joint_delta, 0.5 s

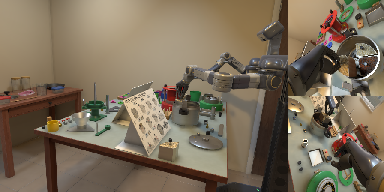R joints 93 84 -56 108 108 -89 -19, 370 -340 292, 0 0 -100, 79 61 0, 6, tips 15 32 125, 16 61 125, 6 44 74, -10 40 66, -22 39 59. L joints 34 89 -84 84 91 -56 -19, 568 52 198, 17 4 -98, -42 91 -3, 7, tips 15 -34 124, 23 -55 125, 6 -56 126, -10 -43 56, -22 -42 51. Torso joints 557. Base. Camera 368 1457 493, 32 -92 -21, -94 -33 4

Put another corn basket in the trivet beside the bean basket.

R500501501499501499500501t500500500i500501500m500500500r500500500l501500499 L501440449509424554509493t498487496i499505498m500509496r500500500l501501501
